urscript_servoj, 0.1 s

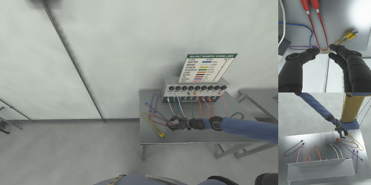R joints 52 78 -95 126 -14 -17 -36, 567 -296 963, 46 49 -74, -81 58 -11, 27, tips 0 -26 176, 15 24 178, -15 24 178. Torso joints 928. Base. Camera 137 -11 1749, 73 -1 -68, -1 -100 -1
servoj([0.9154, 1.3633, -1.6641, 2.1991, -0.2366, -0.2992, -0.6238])
rq_move(209)
set_thumb([0.000, -0.026, 0.176])
set_index([0.015, 0.024, 0.178])
set_middle([-0.015, 0.024, 0.178])
set_torso([0.928])
set_base([0.000, 0.000, 0.0000])

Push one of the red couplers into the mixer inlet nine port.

servoj([1.0059, 1.3288, -1.6350, 2.1928, -0.5257, -0.3377, -0.5002])
rq_move(204)
set_thumb([0.000, -0.028, 0.176])
set_index([0.015, 0.026, 0.178])
set_middle([-0.015, 0.026, 0.178])
set_base([0.000, 0.000, -0.0003])
